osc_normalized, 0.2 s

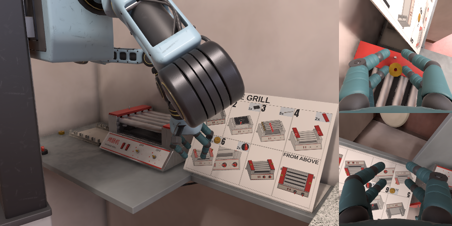R 323 -159 142, 44 14 -89, -53 84 -13, 36, tips 19 -26 131, 19 26 131, -19 26 131, -19 -26 131. L 473 81 190, 30 -45 -84, -85 -53 -2, 18, tips 18 17 131, 19 -17 131, -19 -19 131, -19 19 131. Base. Camera -187 -763 445, 56 79 -24, 82 -58 -1

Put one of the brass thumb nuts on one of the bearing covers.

[0.000, 0.000, 0.000, 0.000, 0.000, 0.000, 0.36, 0.000, 0.000, 0.000, 0.000, 0.000, 0.000, 0.000, 0.000, 0.000, 0.000, 0.000, 0.000, 0.002, -0.003, -0.003, -0.020, -0.002, 0.010, 0.67, 0.000, 0.000, 0.000, 0.000, 0.000, 0.000, 0.000, 0.008, -0.001, 0.000, -0.012, 0.000, 0.000, 0.000, 0.000]
